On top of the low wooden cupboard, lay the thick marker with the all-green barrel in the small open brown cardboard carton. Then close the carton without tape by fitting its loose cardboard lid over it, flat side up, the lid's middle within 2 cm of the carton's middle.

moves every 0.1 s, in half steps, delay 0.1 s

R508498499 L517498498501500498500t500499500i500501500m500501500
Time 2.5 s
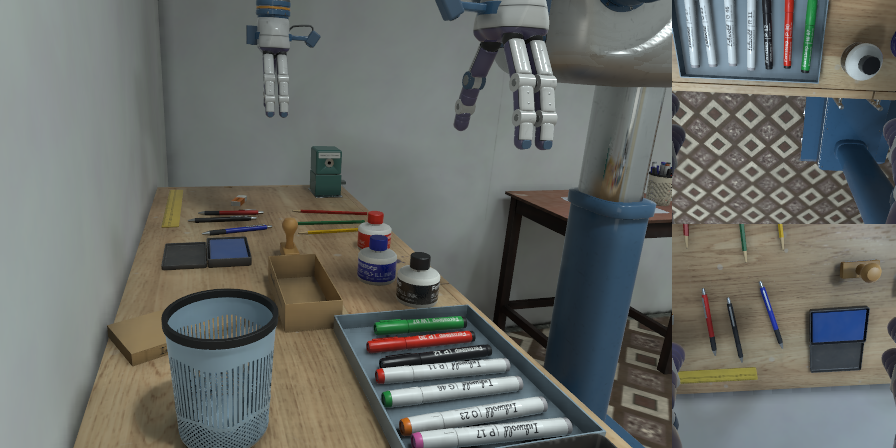C517 R471517492499600501521502402126t500425646i512574647m488574647e541416520 L542513393496600498477501597126t500575645i512426647m488426647e620415385

R504496511 L519500502t500488500i500512500m500512500
R495496542 L508506506i500512500m500512500
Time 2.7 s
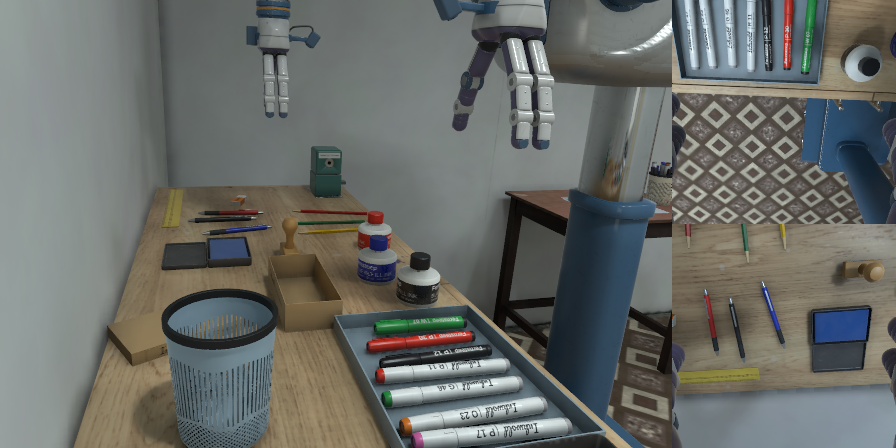C517 R471517492499600501521501402126t500425646i512574647m488574647e542416520 L542513393498600499477501597126t500574646i512427647m488427647e619414386

R493496548 L504508508t500490500i500511500m500511500
R498498529 Lt500493499i500511499m500511499
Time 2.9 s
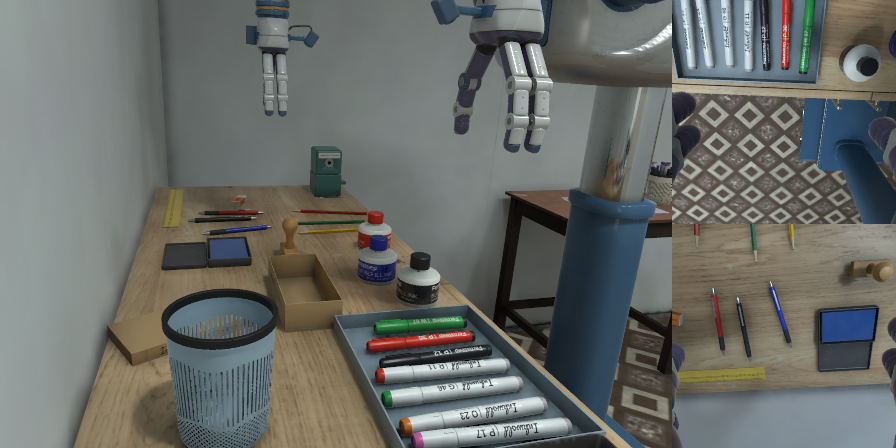C517 R470517497499600501521501402126t500425646i512574647m488574647e540415522 L541514394498600499477501597110t500564646i512437647m488437647e617412387

R504498508 Lt500494500i500511500m500511500
Lt500494500i500511500m500511500
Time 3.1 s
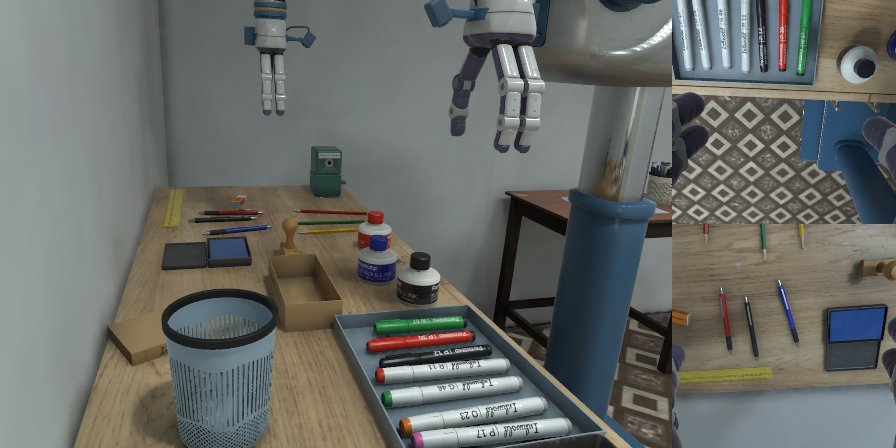C517 R469517500499600501521501402126t500425646i512574647m488574647e540414524 L540514395499600499477501597099t500560646i512444647m488444647e614411388

Lt500494500i500512500m500512500
Lt500492500i500512500m500512500
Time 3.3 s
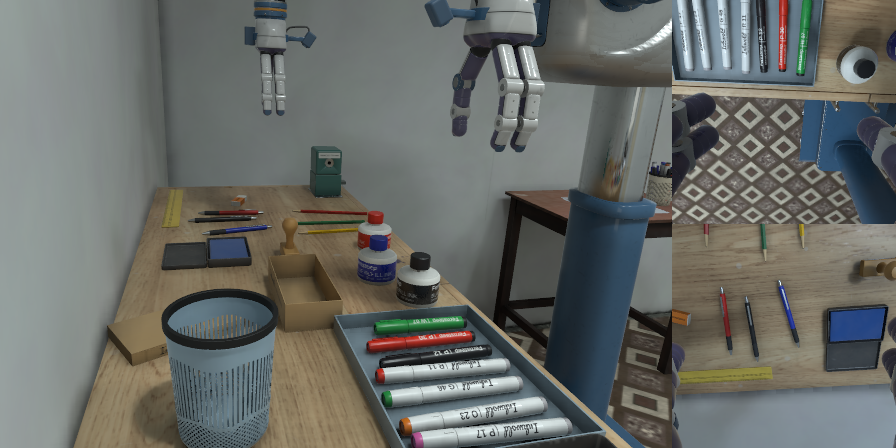C517 R469517499499600501521501402126t500425646i512574647m488574647e540414524 L541514394498600499477501597089t500557646i512450647m488450647e615411388

Lt500492500i500512500m500512500
R506498502 L516496502t500491500i500512500m500512500
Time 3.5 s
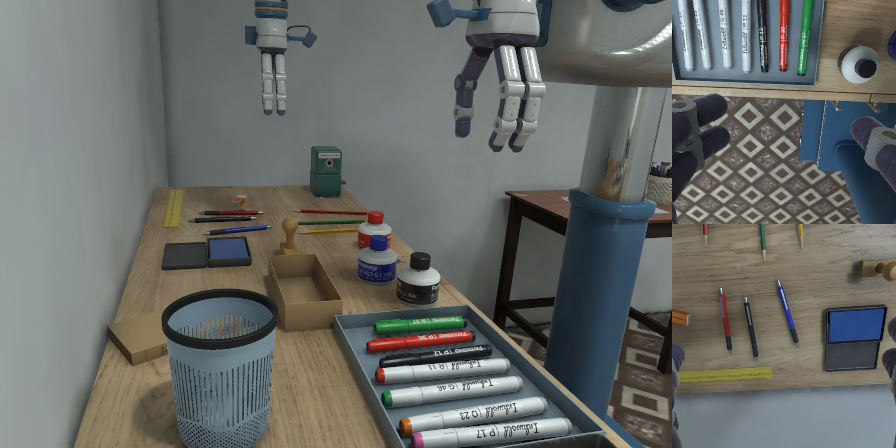C517 R469517499499600501521501402126t500425646i512574647m488574647e540414524 L541514394498600499477501597077t500552646i512458647m488458647e615411388

Lt500491500i500512500m500512500
R510496497 Lt500491500i500512500m500512500
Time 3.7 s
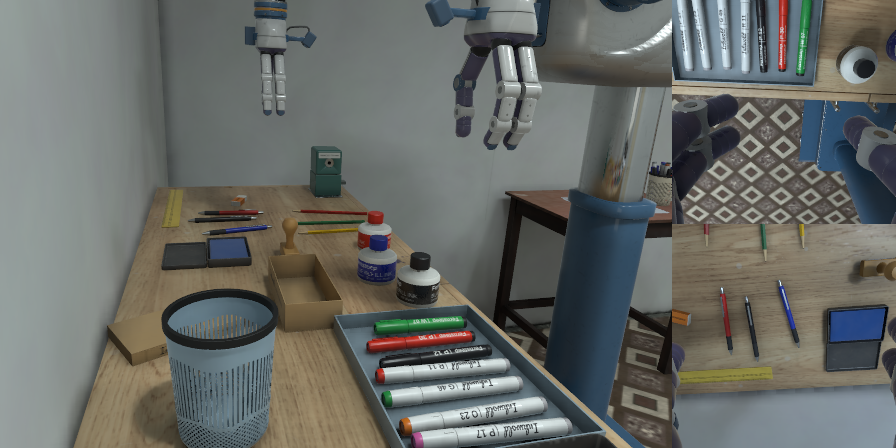C517 R469517500499600501521501402126t500425646i512574647m488574647e540414524 L541514395498600499477501597065t500547646i512465647m488465647e615411388

Lt500491500i500512500m500512500
Lt500488500i500511500m500511500
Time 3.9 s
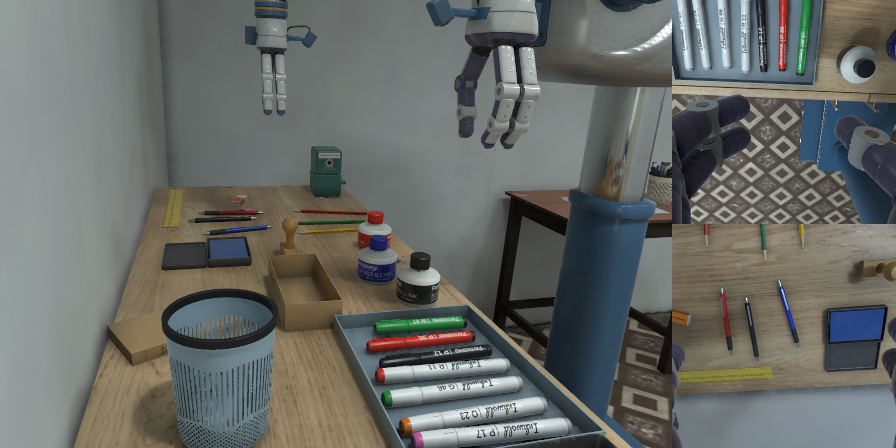C517 R470517499499600501521501402126t500425646i512574647m488574647e540414524 L541514395498600499477501597052t500541646i512472647m488472647e615411388

Lt500488500i500505500m500505500
Lt500488500i500504500m500504500
